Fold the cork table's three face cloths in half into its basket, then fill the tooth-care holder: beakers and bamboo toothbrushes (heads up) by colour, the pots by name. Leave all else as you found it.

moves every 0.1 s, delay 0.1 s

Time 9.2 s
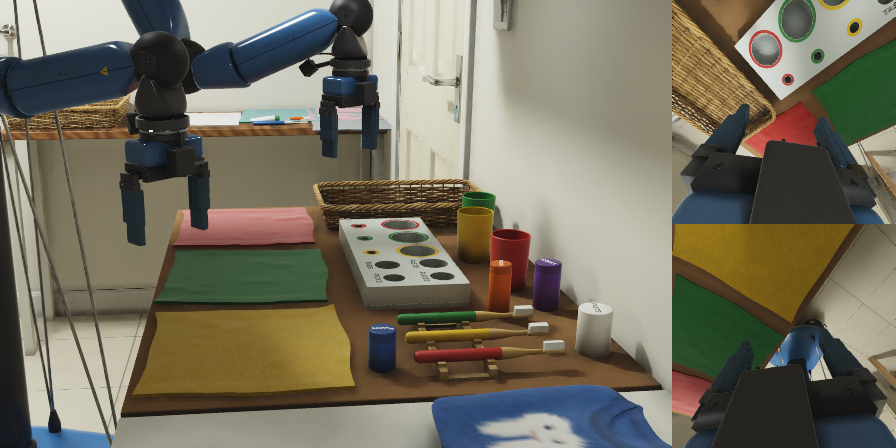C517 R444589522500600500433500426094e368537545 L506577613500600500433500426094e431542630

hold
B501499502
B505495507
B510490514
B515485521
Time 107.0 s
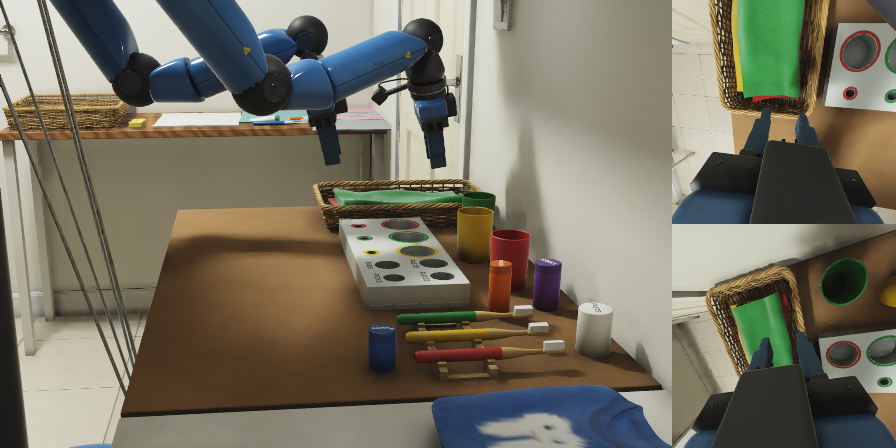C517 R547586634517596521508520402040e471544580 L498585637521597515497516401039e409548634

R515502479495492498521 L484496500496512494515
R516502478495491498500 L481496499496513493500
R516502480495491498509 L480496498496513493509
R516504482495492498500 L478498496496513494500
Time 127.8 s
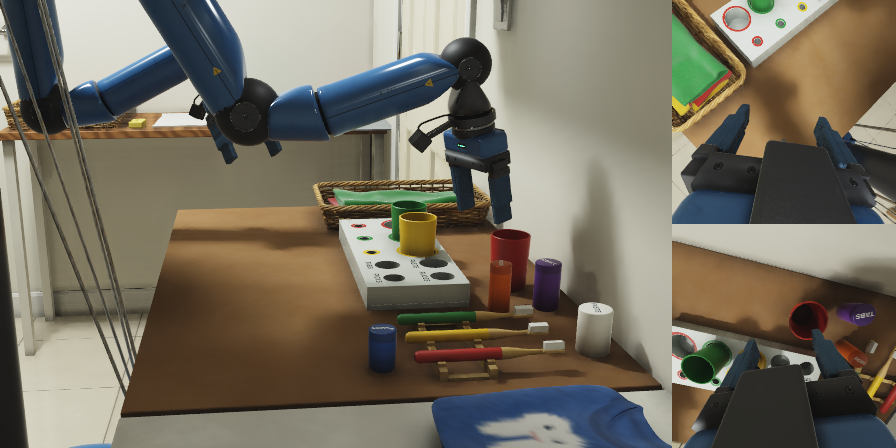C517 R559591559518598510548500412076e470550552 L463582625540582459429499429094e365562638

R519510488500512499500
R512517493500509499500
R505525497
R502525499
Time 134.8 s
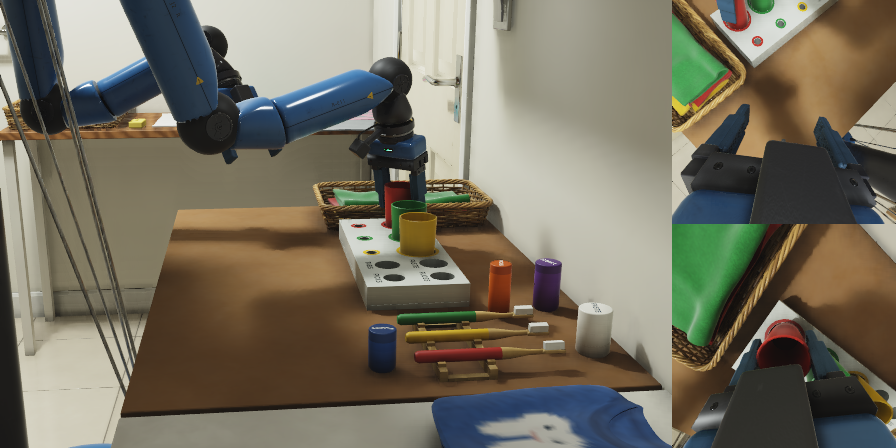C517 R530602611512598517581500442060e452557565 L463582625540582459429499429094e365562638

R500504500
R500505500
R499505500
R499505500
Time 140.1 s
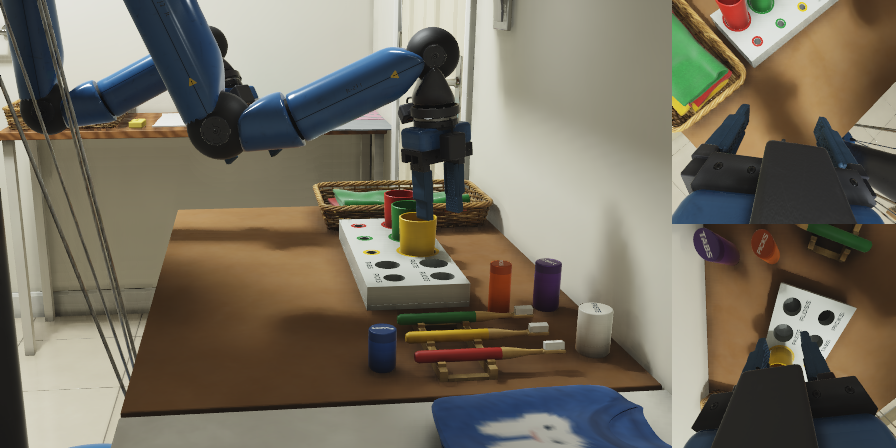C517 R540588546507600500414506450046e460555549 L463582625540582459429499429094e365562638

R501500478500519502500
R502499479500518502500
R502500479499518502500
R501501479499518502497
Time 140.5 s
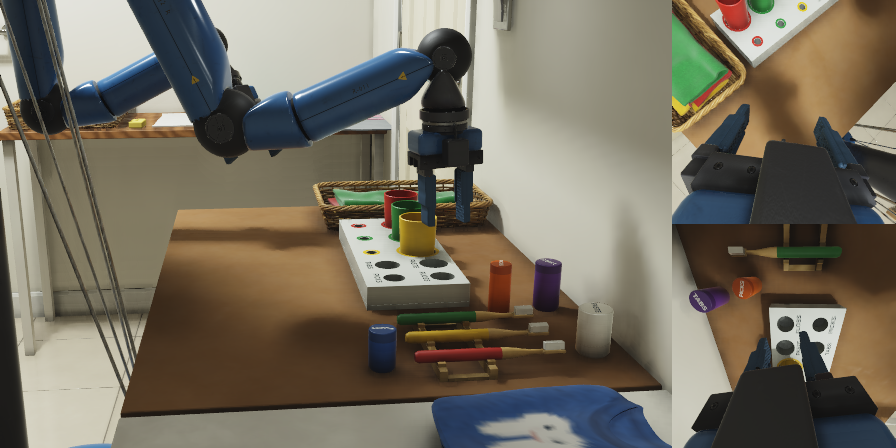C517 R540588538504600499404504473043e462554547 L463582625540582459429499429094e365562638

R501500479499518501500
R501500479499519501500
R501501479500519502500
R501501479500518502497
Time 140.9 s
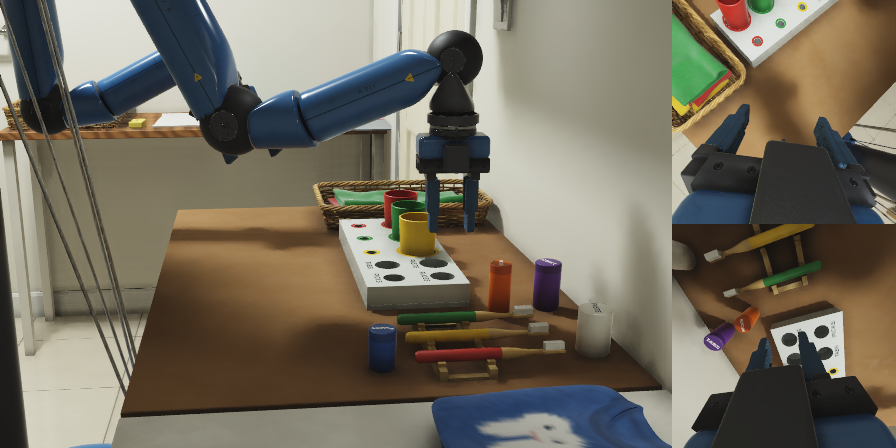C517 R541589529501600497400501501040e465552544 L463582625540582459429499429094e365562638

R501500479499518502500
R500501479499518502500
R500501480500518502500
R500501480500519502497
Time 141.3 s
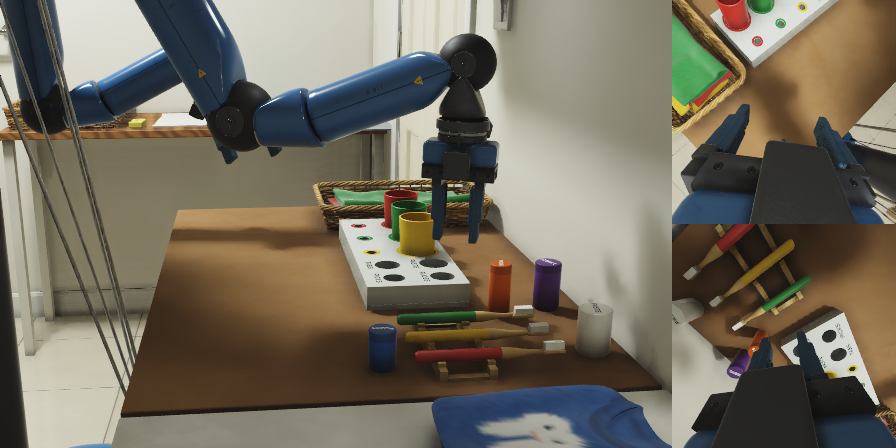C517 R541589519497600497404498529037e468550540 L463582625540582459429499429094e365562638

R500501479499519502500
R501501479499518502500
R501501479500518501500
R501501479499518501500
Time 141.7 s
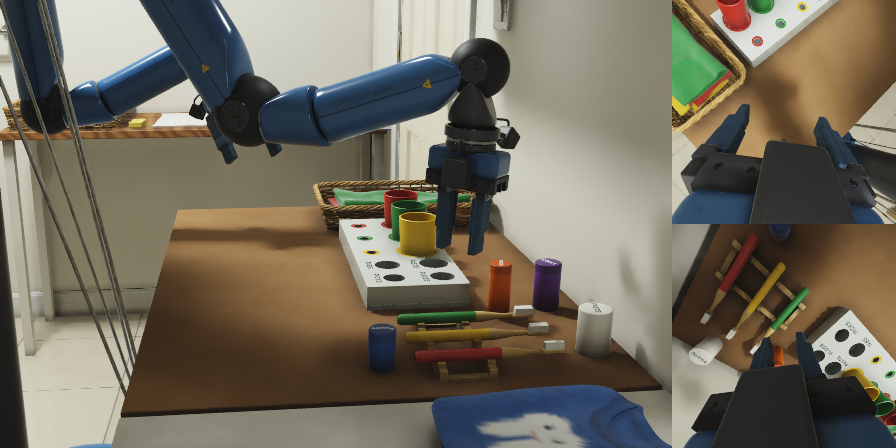C517 R541590509492600498419495558034e472547534 L463582625540582459429499429094e365562638

R499502478498518503500
R499502478497518504500
R499502477496518504500
R499502477496518503500
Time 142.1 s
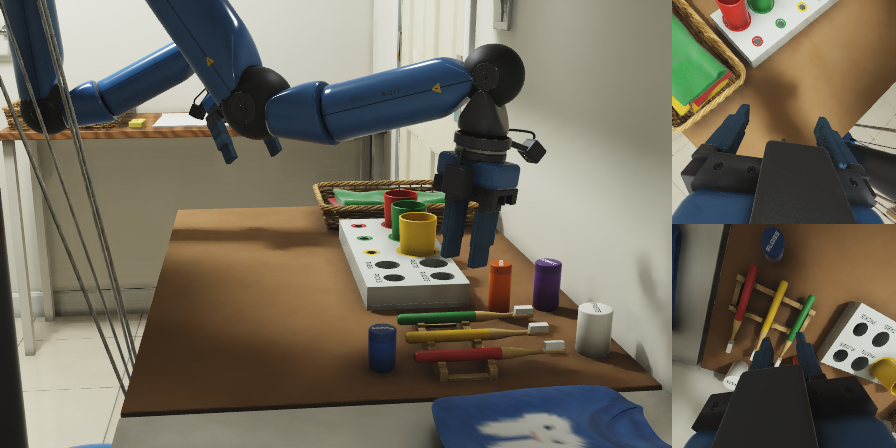C517 R541591501488599498436494576034e475544531 L463582625540582459429499429094e365562638

R498504477496517504500
R498504478496517504500
R499504477496518504500
R498504477496517504500
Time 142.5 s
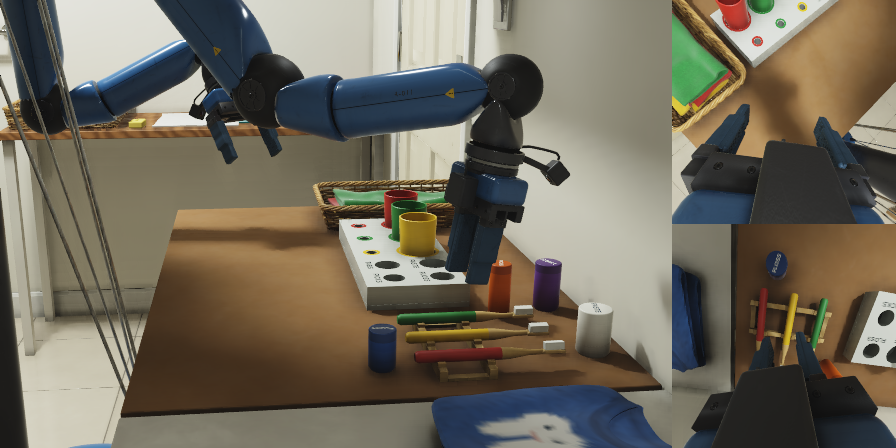C517 R541593491481598497459495591034e479539526 L463582625540582459429499429094e365562638

R498504481496515503500
R498503484497513502500
R499502488498509501500
R499501492499506501500
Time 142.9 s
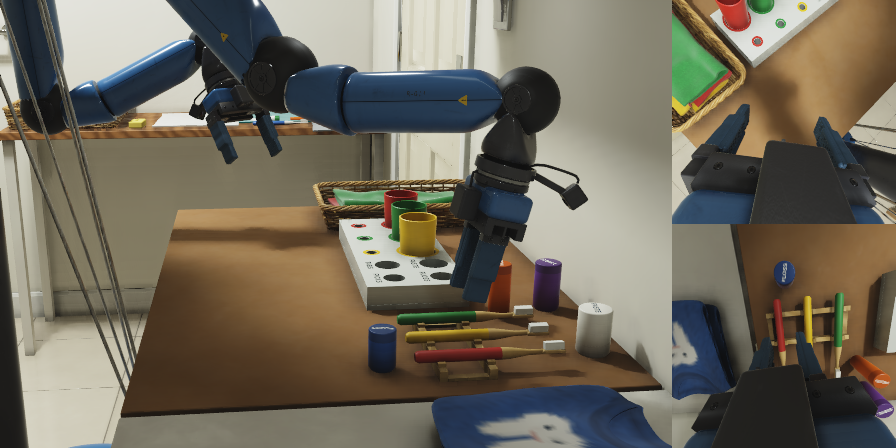C517 R540595482475597497482499598034e484534520 L463582625540582459429499429094e365562638

R499501496499503501500
hold
hold
hold
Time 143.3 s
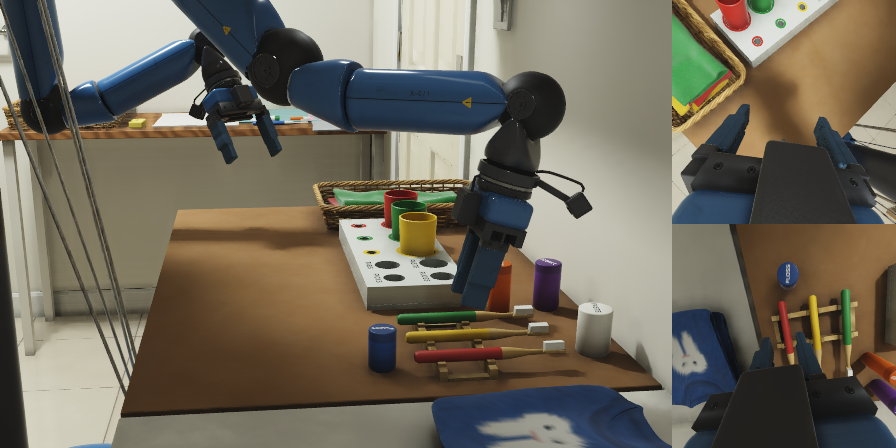C517 R540595479474596497488500599034e485532519 L463582625540582459429499429094e365562638

L500500500
R500505500e500505500 L500505500e500505500
R500513500e500514500 L500513500e500513500
R500520500e500520500 L500520500e500520500
R500522500e500521500 L500522500e499521500
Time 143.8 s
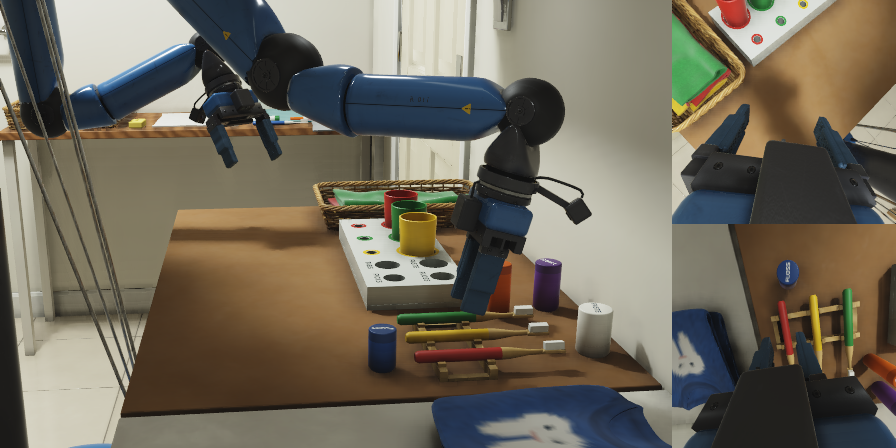C517 R540598480474597497487500599034e485534519 L463585625540582459429499429094e365564638

R500521500e500520500 L500521500e499520500
R500516500e500520500 L500516500e501519500
R500508500e500512500 L499508500e501512500
hold
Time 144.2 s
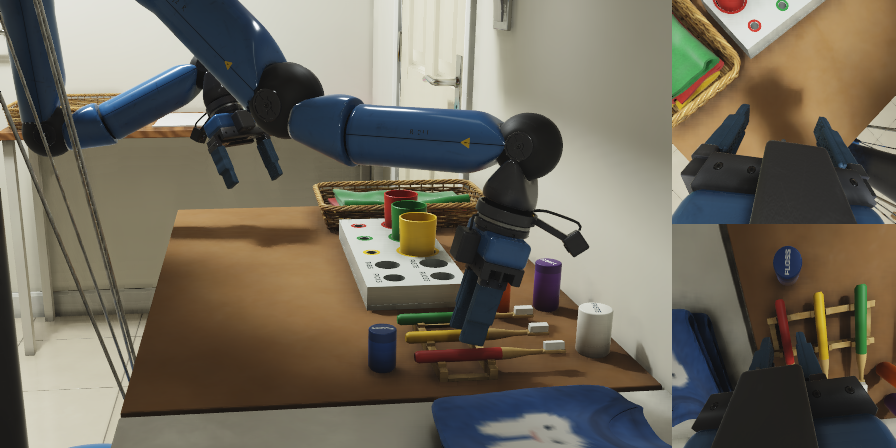C517 R540607480474596497487500599034e485543519 L463594625540582459429499429094e365573638

hold
R499500500
hold
hold
R500501500
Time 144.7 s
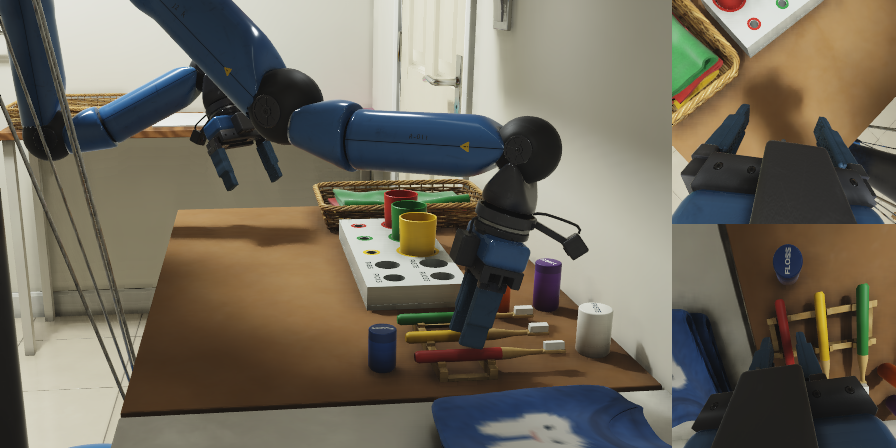C517 R540608479474597497487500599034e485544519 L463594625540582459429499429094e365574638

R500503500
R499505500
R498507500
R498510499500501500500
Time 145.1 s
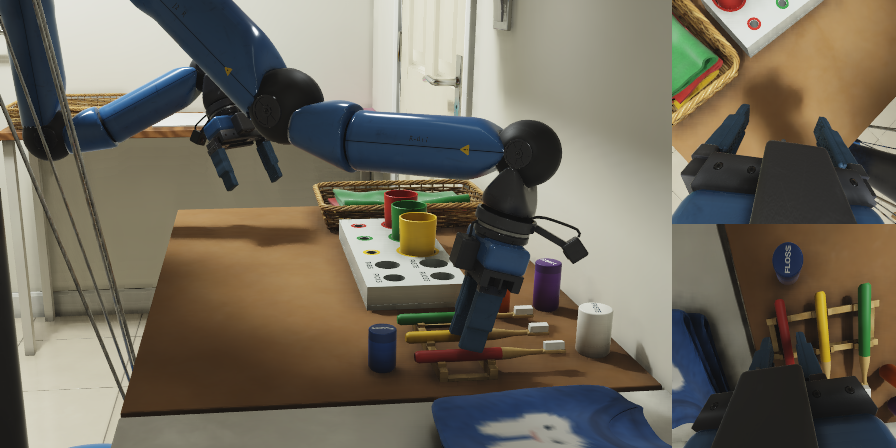C517 R539609479474596497487500599034e485544519 L463594625540582459429499429094e365574638

R499511499
R499510499
R499509500
R499507500500500499500
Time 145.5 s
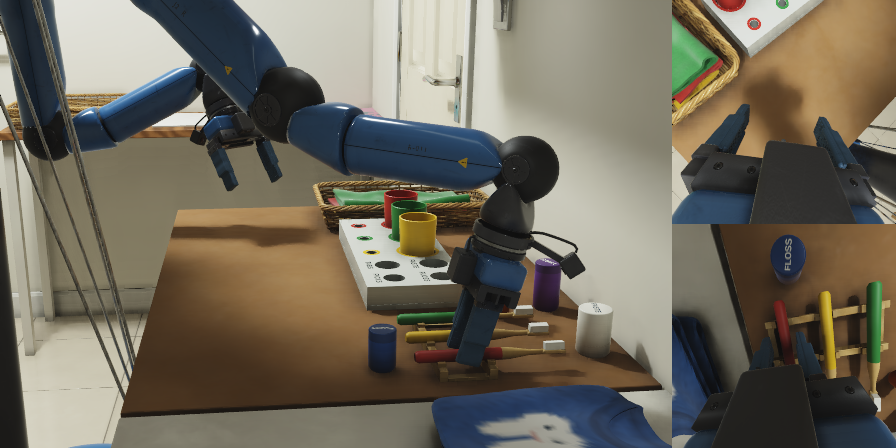C517 R539614479474596497488500599034e485544518 L463594625540582459429499429094e365574638

R499505500
hold
hold
hold
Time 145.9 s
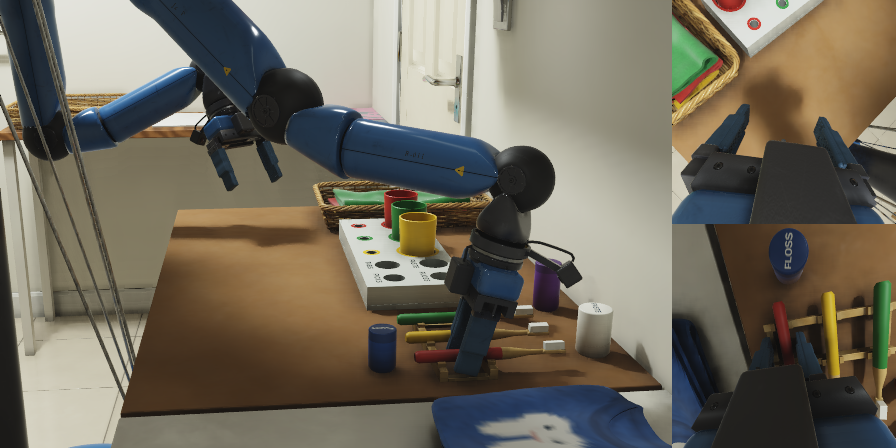C517 R539616479475597497488500599034e485544518 L463594625540582459429499429094e365574638

R500500500500500500492
hold
hold
R500499500500500500492
hold
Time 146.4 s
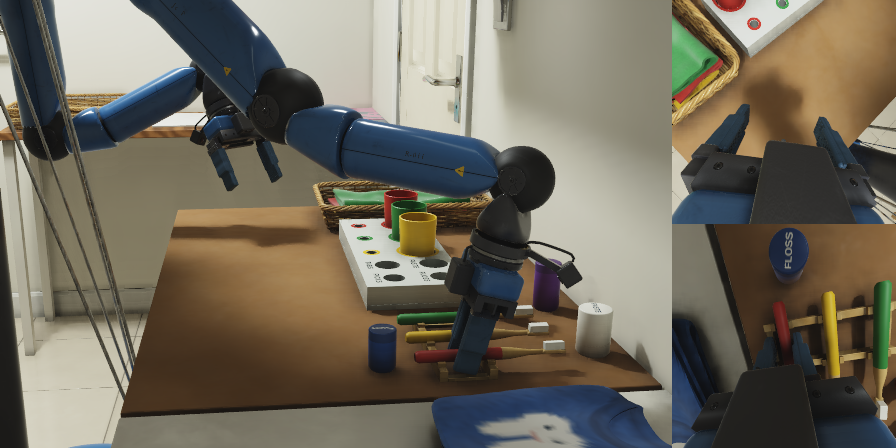C517 R539616479474597497488500599019e485544518 L463594625540582459429499429094e365574638

R500500500500500500492
hold
R500500500500500500494
hold
R500500500500500500494
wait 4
R500495500
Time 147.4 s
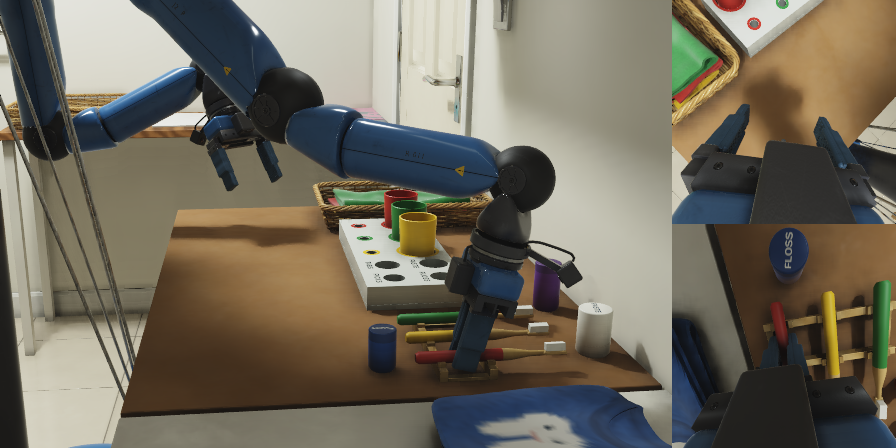C517 R539616479475597497488500599014e485544518 L463594625540582459429499429094e365574638

R500489500500500499500
R500481500500500496500
R500476501500499494500
R499477504501496491500
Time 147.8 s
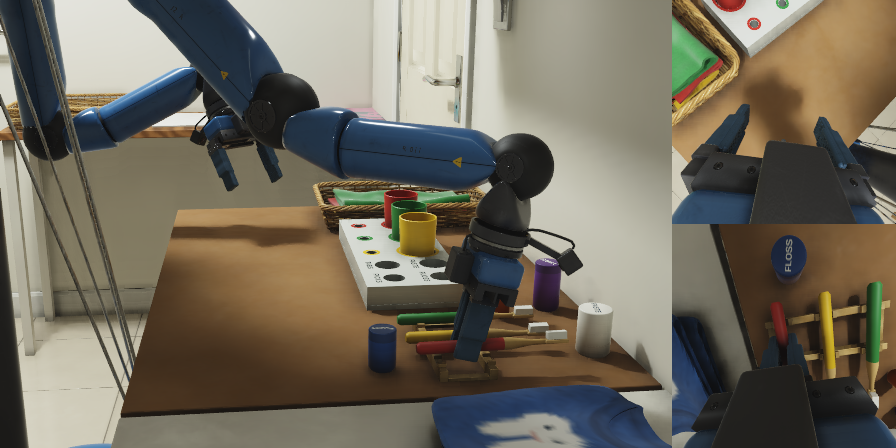C517 R539611479477597497488500599014e482547519 L463595625540582459429499429094e365574638

R498481507502494488500
R498485508503493487500
R499488509503492487500
R498490510504492487500
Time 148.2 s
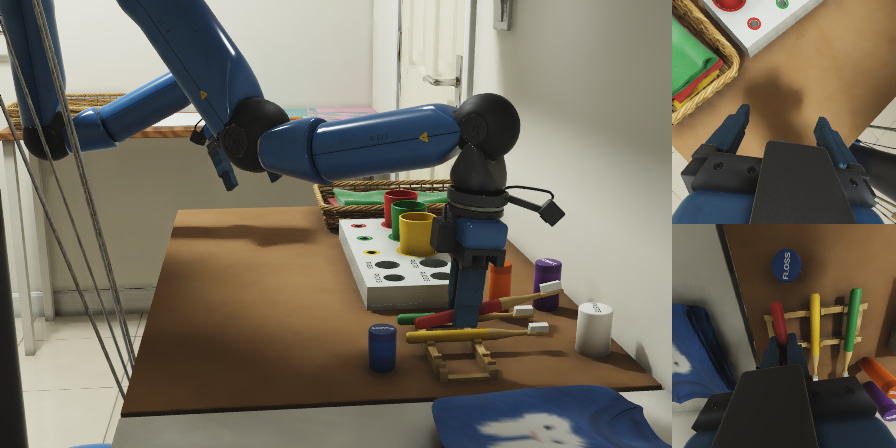C517 R538602482497600499479501598014e471557523 L463594625540582459429499429094e365574638

R498491511504492487500
R498491512504492488500
R498491513504492488500
R497492514505491488500
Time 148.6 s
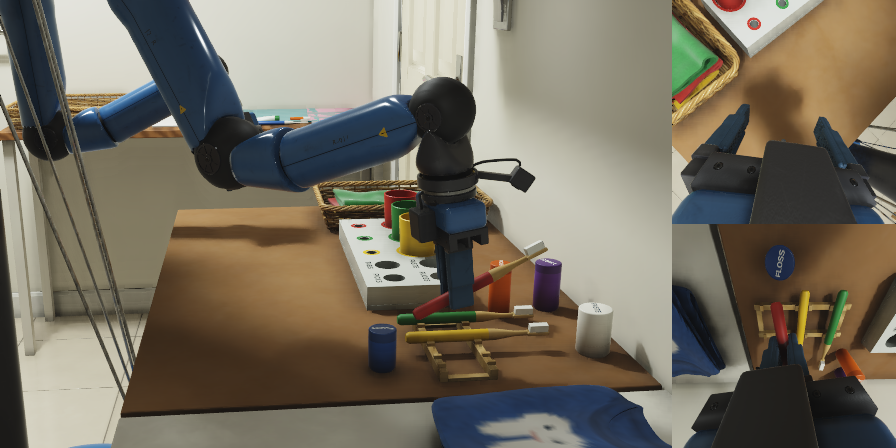C517 R538598486514599504468500595014e465561526 L463594625540582459429499429094e365574638

R496492515506491488500
R496492517506492488500
R496492518506492488500
R495493519506491489500
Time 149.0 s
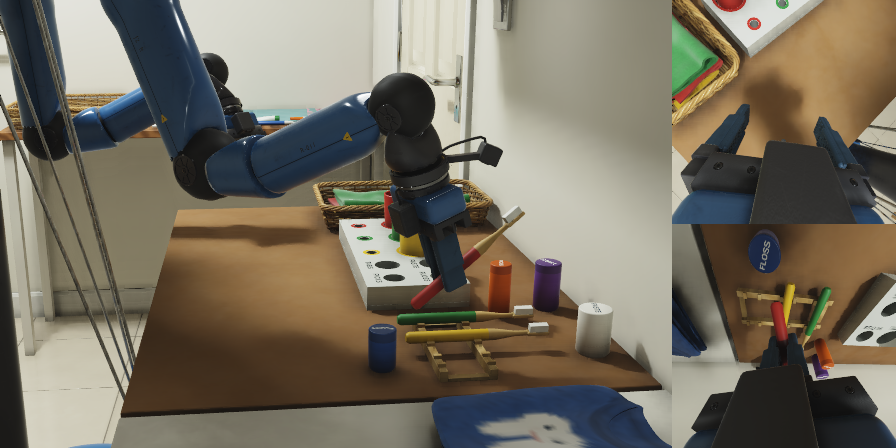C517 R536595493531594515456500590014e457566528 L463594625540582459429499429094e365574638

R495493521507491489500
R494493522507491489500
R493494523508491489500
R493495525508491490500
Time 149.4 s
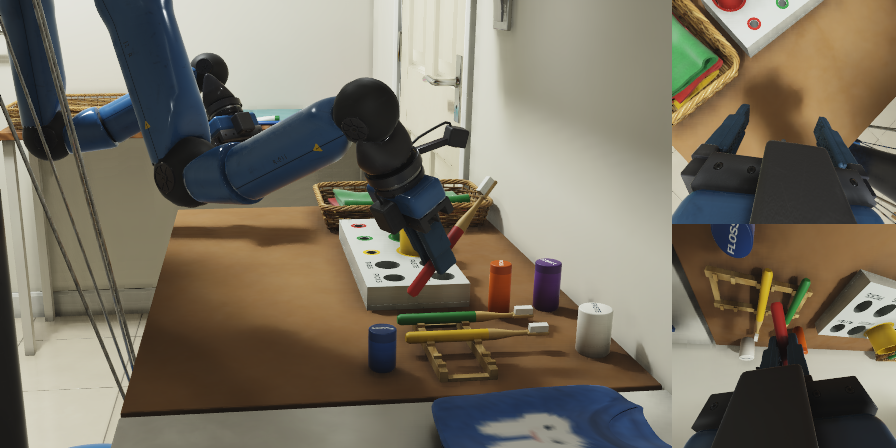C517 R534591502543586528445501583014e449569532 L463594625540582459429499429094e365574638

R493495526508491490500
R493496527508491490500
R493498528509490491500
R492498530509490492500
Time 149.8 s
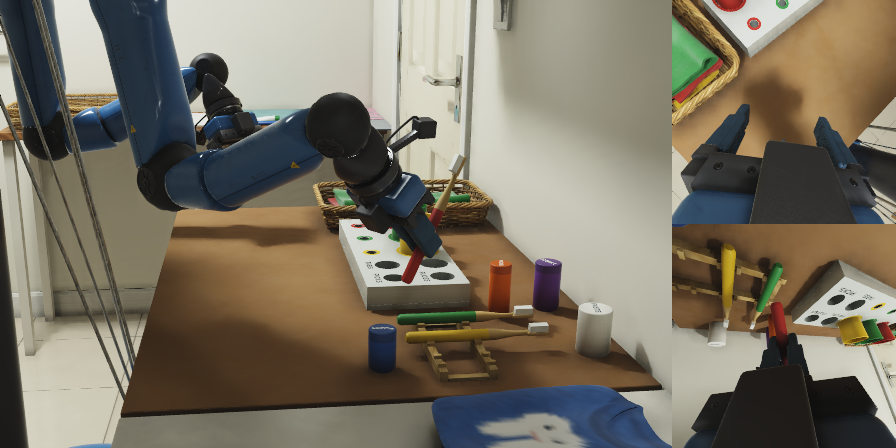C517 R531589514551574544434501575014e443571536 L463594625540582459429499429094e365574638

R491499531509490492500
R490499532509490492500
R490499534509489493500
R490499536509489493500
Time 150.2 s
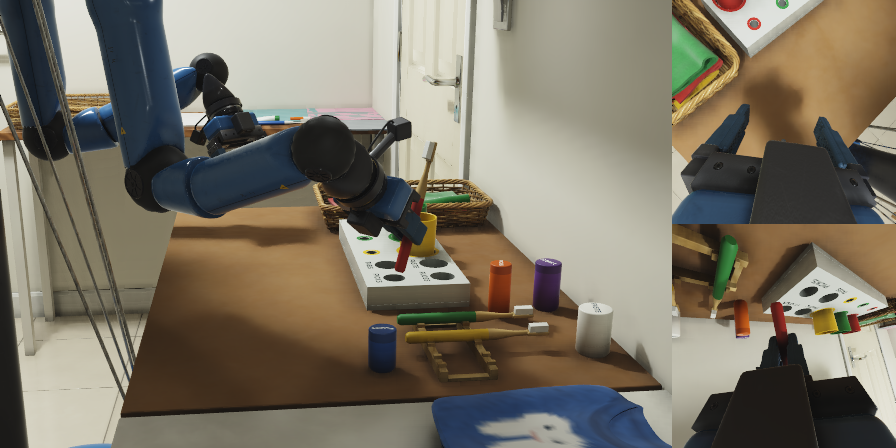C517 R527589527551560561423500564014e437573541 L463594625540582459429499429094e365574638

R489500537510489494500
R489499538510489495500
R489499539509490495500
R489500540508491495500
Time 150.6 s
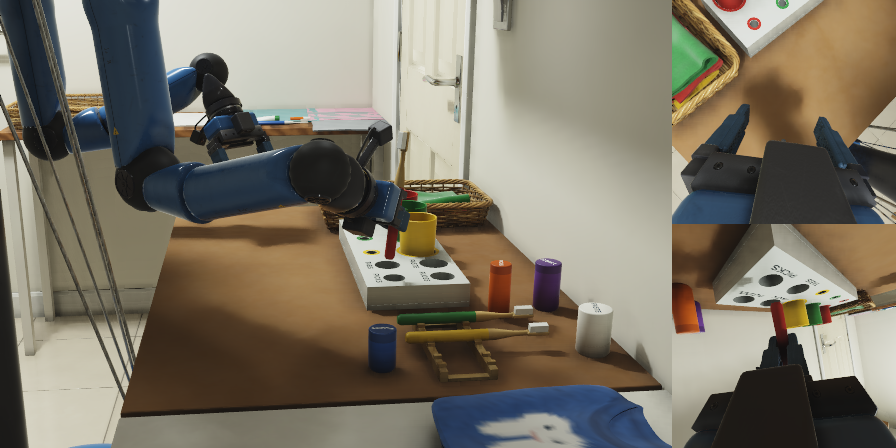C517 R522589544544546577413500550014e433574545 L463594625540582459429499429094e365574638

R489500540508492496500
R491500539506494498500
R492500538505496498500
R492500539504497498500
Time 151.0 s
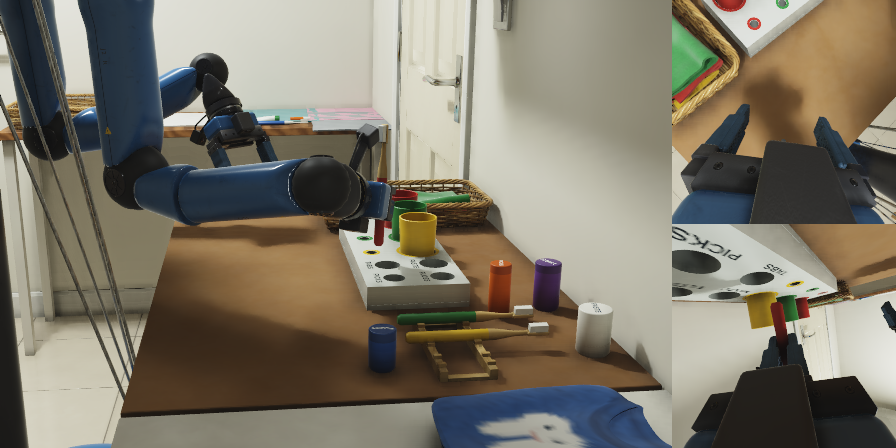C517 R518589562537535586408500539014e427574550 L463594625540582459429499429094e365574638

R493501539503497499500
R493501539503497499500
R493501538503498499500
R494502538502499499500
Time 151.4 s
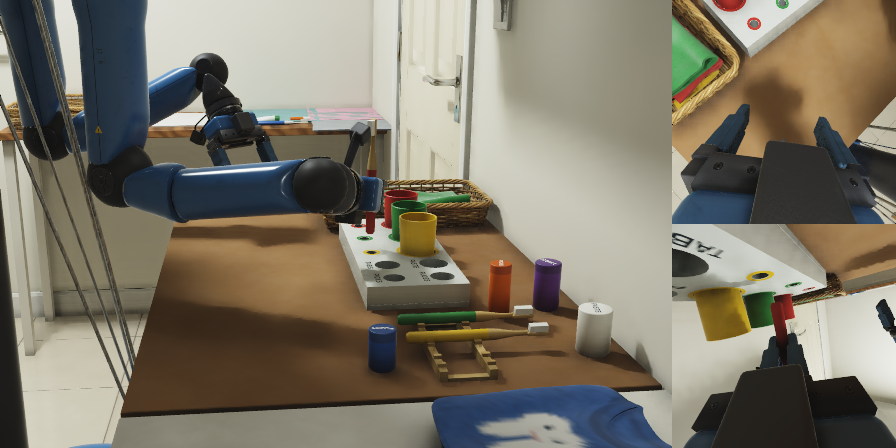C517 R515589579533529590406500535014e420574553 L463594625540582459429499429094e365574638

R495503538502499499500
R494504538
R495504537
R496506533
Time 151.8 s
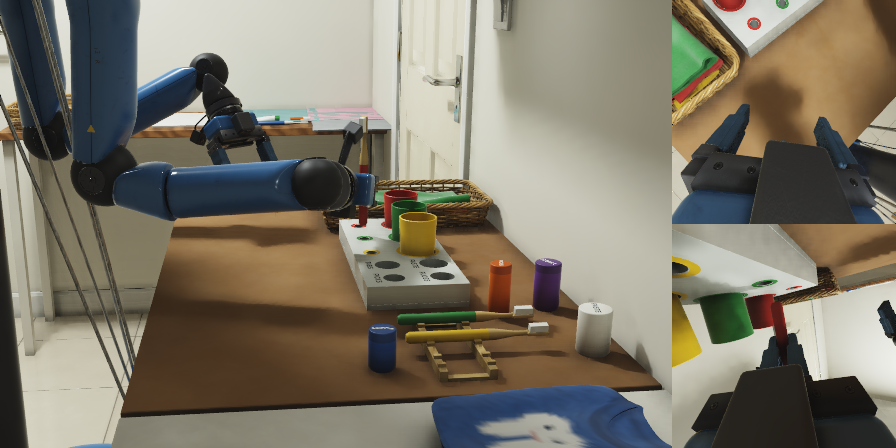C517 R512591596532527591406500533014e414574552 L463594625540582459429499429094e365574638

R498507527
R499506519
R499504512
R500502506
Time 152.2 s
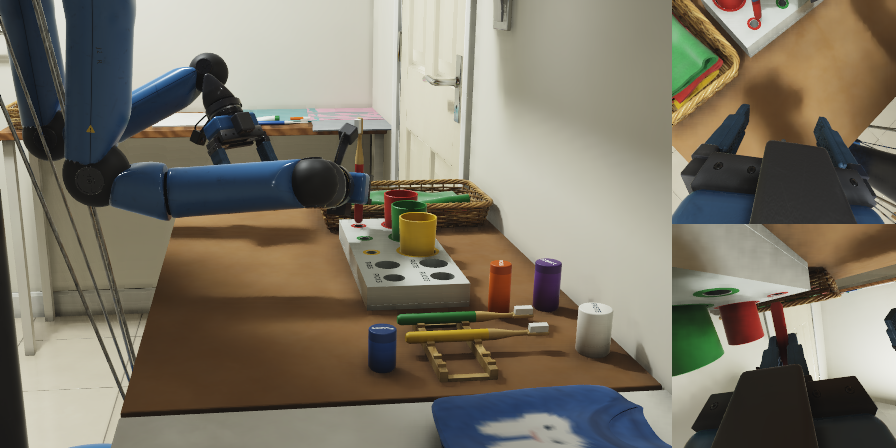C517 R511593609532527591406500533014e412573550 L463594625540582459429499429094e365574638

R500500502
hold
hold
hold
R501501501
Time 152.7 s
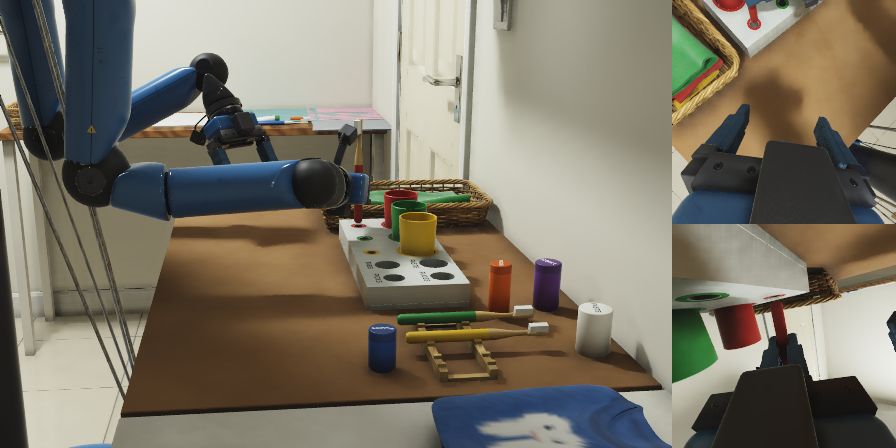C517 R511594610532527591406500533014e412573550 L463594625540582459429499429094e365574638

R501503502
R501504501
R500504500
R500504500
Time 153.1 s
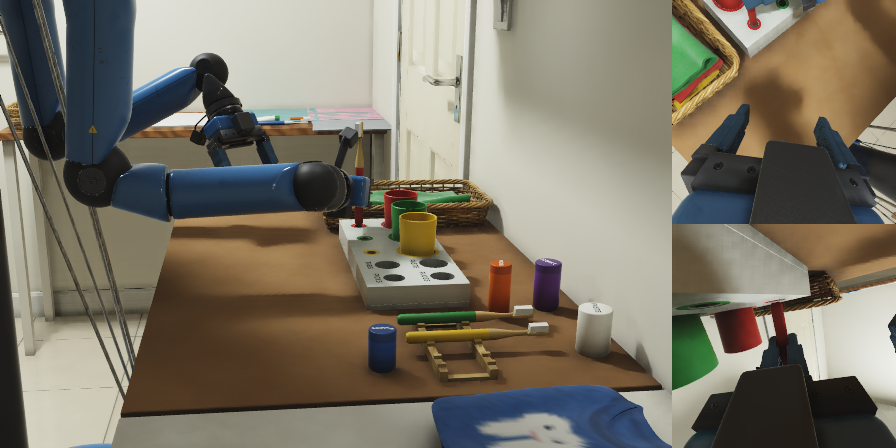C517 R511596611532527591406500533014e413573550 L463594625540582459429499429094e365574638

R500505500
R500505500
R500505500
R500505500
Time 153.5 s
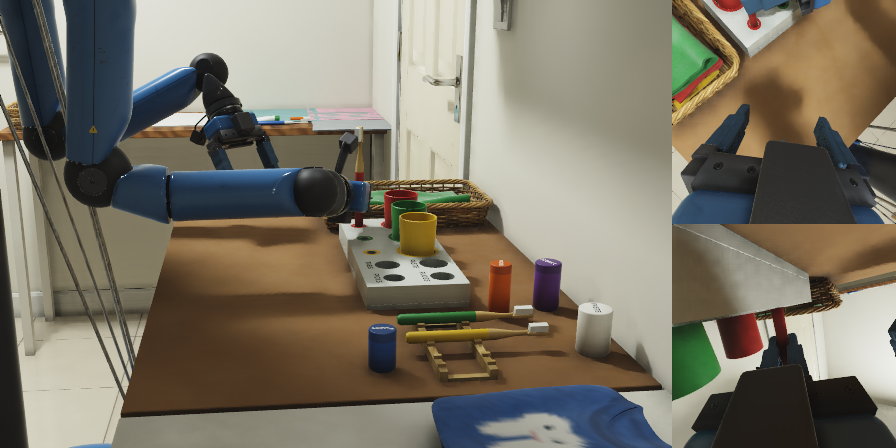C517 R511598611532526591406500533014e413574550 L463594625540582459429499429094e365574638

R499505500
R499504500
R500504500
R500505500
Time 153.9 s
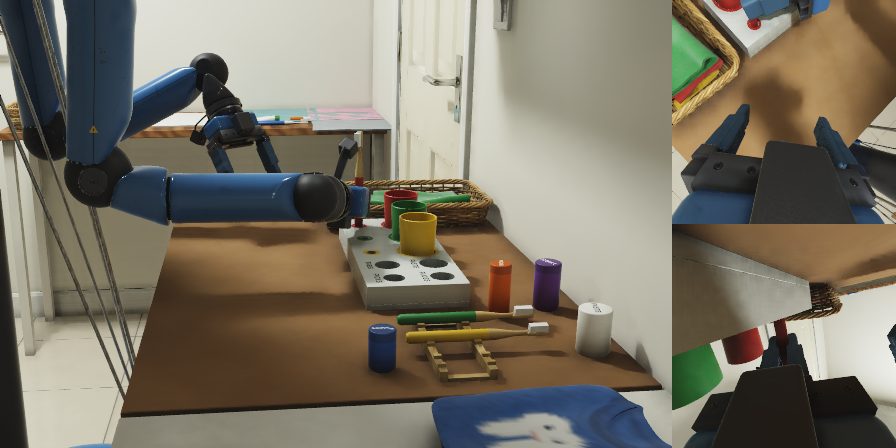C517 R511600611532527591406500533014e413574550 L463594625540582459429499429094e365574638

R500505500
R500505500
R500504500
R500504500
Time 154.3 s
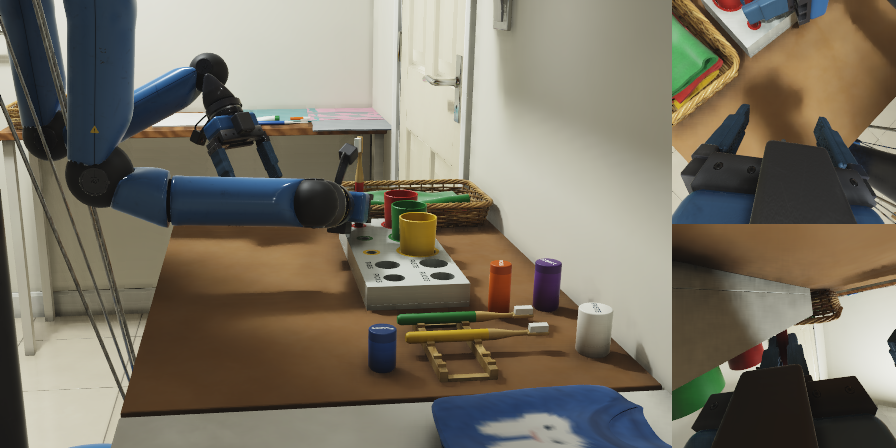C517 R511602611532527591406500533014e414574550 L463594625540582459429499429094e365574638

R500505500
hold
R500500500
hold
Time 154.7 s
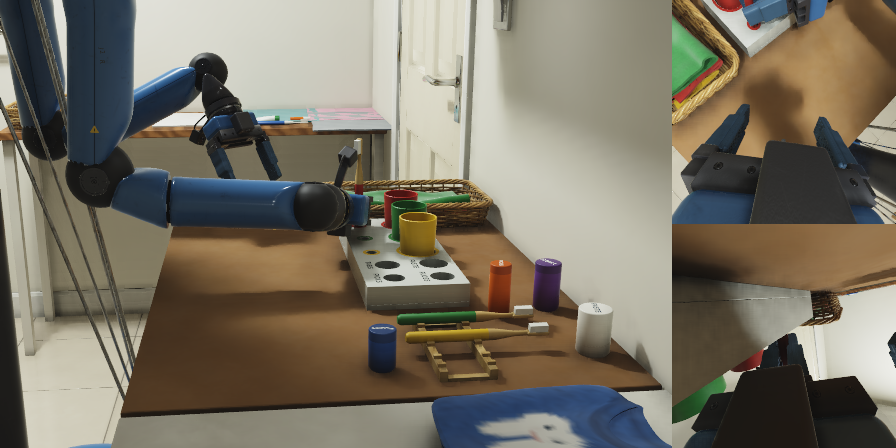C517 R511603611532526591406500533014e414574550 L462594625540582459429500429094e365574638

hold
hold
hold
hold
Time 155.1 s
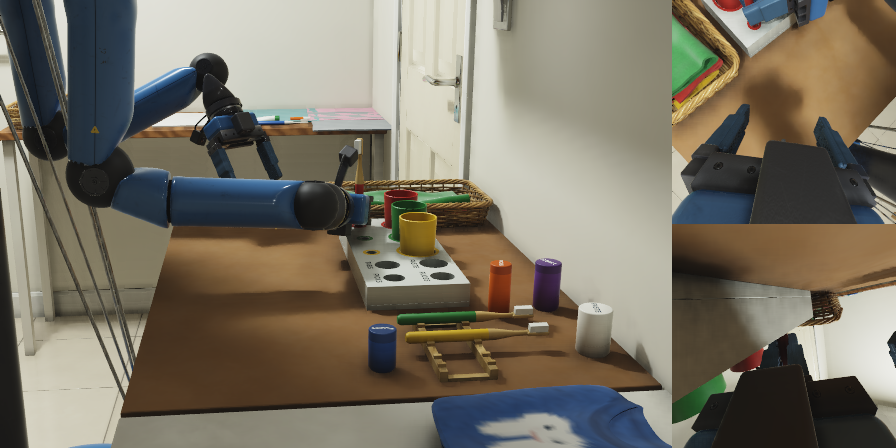C517 R511603611532526591406500533014e414574550 L463594625540582459429499429094e365574638

R500500500500500500519
hold
hold
hold
hold
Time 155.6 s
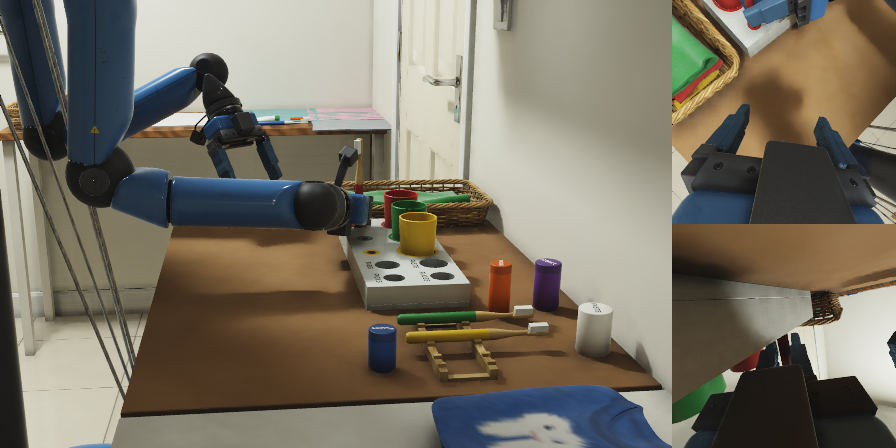C517 R511603611532526591406500533033e414574550 L463594625540582459429499429094e365574638

hold
hold
hold
hold
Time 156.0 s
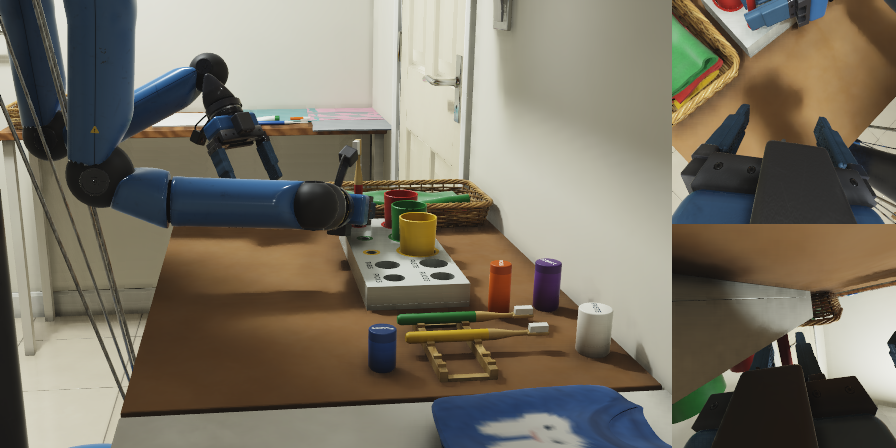C517 R511603611532526591406500533033e414574550 L463594625540582459429499429094e365574638

hold
R499496496500498500500
R497492492501495500500
R496488487501494500500
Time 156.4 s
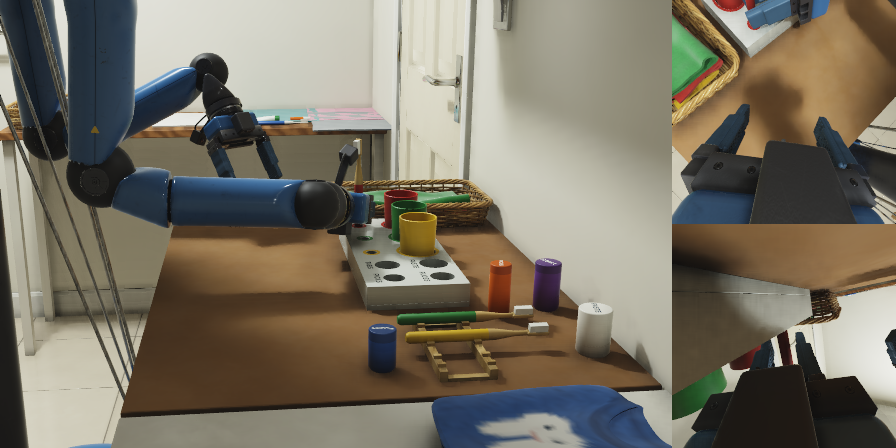C517 R511601610530526592405500531033e414574550 L463594625540582459429499429094e365574638

R497484481500494500500
R500483473499496500500
R504484468498500500500
R506484465497502501500
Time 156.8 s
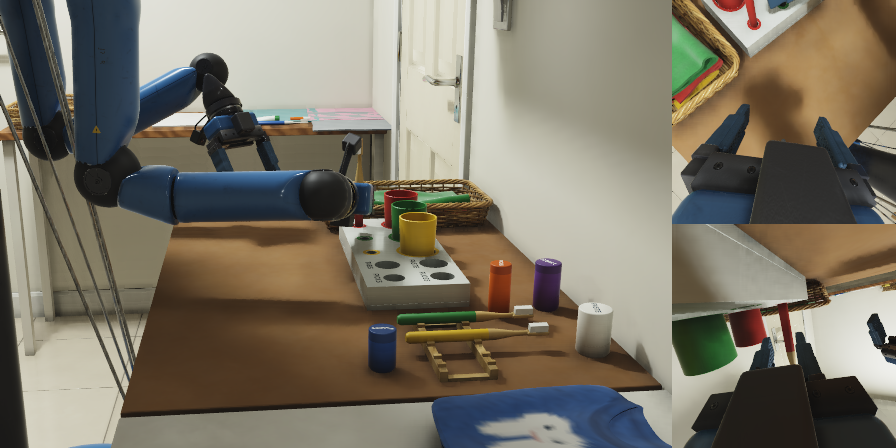C517 R510594598525527593403500526033e416574552 L463594625540582459429499429094e365574638

R508485464496503502500
R509488463494505502500
R510490463493506502500
R511493462492507503500
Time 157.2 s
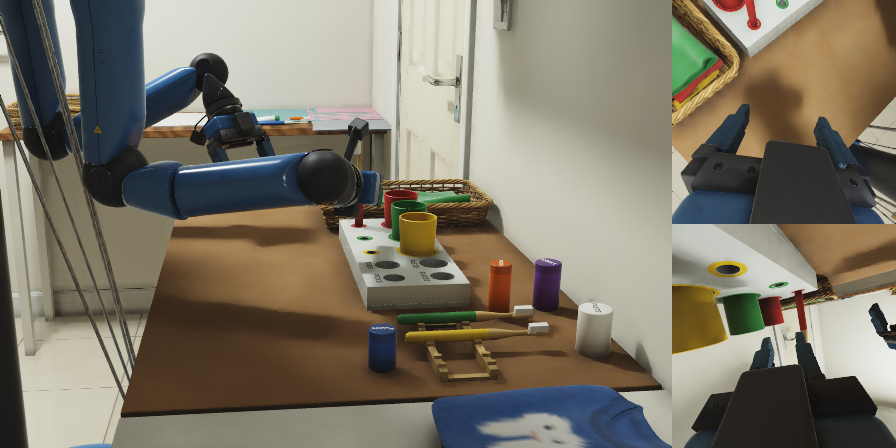C517 R513589584529534589405500531033e419574552 L463594625540582459429499429094e365574638

R511496461491507503500
R511499461490509504500
R512501461490510505500
R511502464489510506500
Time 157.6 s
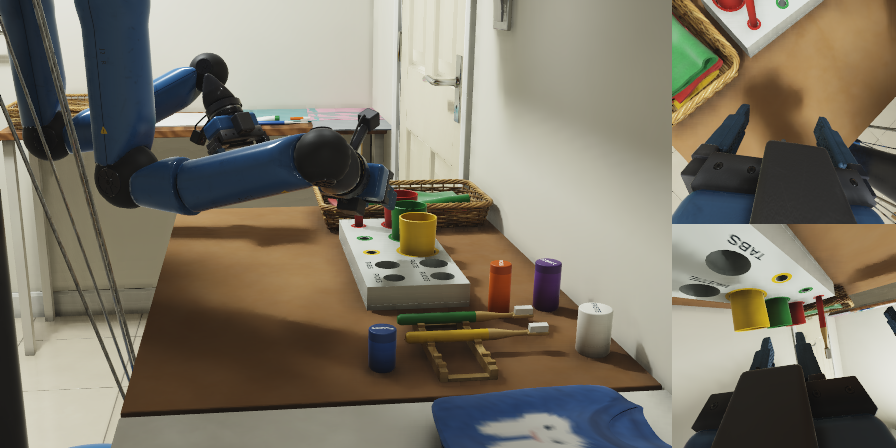C517 R518588567537547580409500542033e424574551 L463594625540582459429499429094e365574638

R511502467488511506500
R510503470489511506500
R509503472489511507500
R509503474489511508500
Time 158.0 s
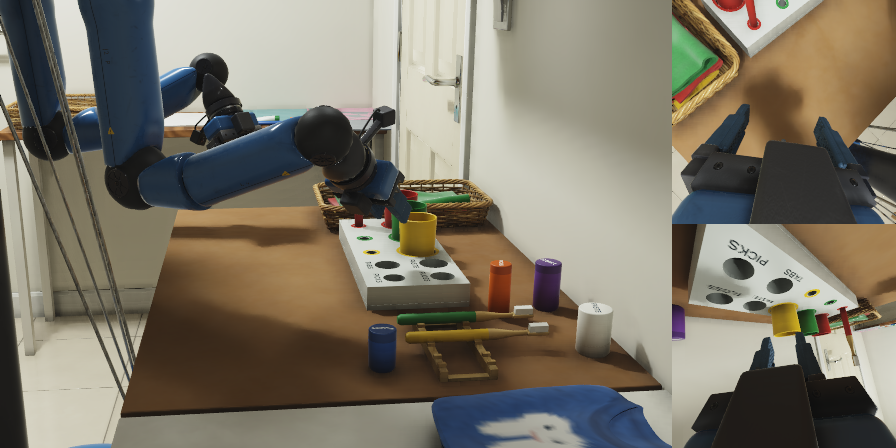C517 R523589552544563564417500556033e428574549 L463594625540582459429499429094e365574638

R509503476490511508500
R508504476490511508500
R507504477490511509500
R507503478491511509500
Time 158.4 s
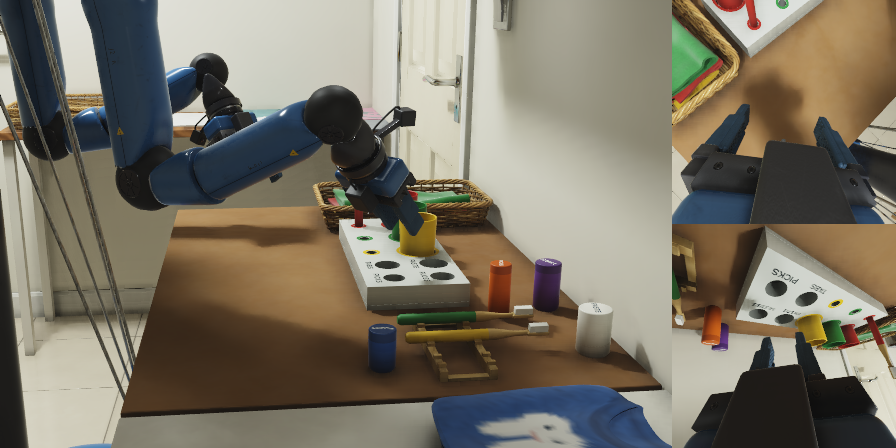C517 R526591541544577546428500570033e433574547 L463594625540582459429499429094e365574638

R507504478491511509500
R507505478491511510500
R506504479492510511500
R506505479493510511500
